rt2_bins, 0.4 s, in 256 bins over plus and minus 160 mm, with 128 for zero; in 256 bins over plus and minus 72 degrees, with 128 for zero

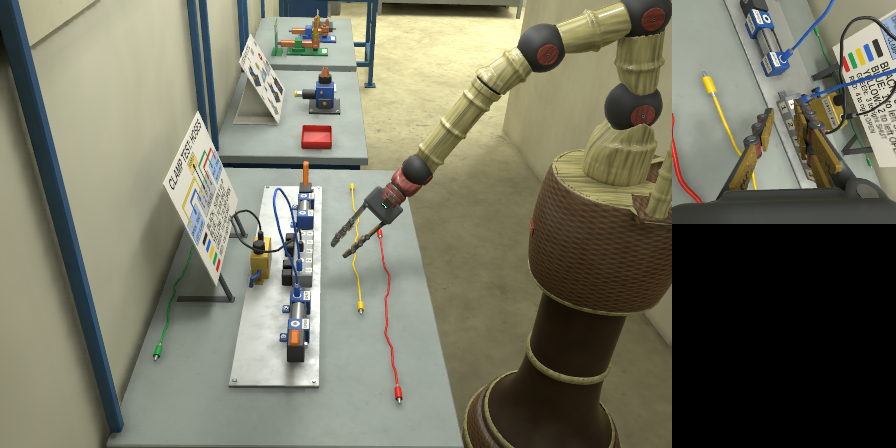R 707 213 975, 62 46 -64, 77 -20 60, 30. Base. Camera 520 1502 1880, 13 -83 -54, -98 -18 3

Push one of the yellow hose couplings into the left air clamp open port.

0 112 135 132 88 129 170 196 128 128 128
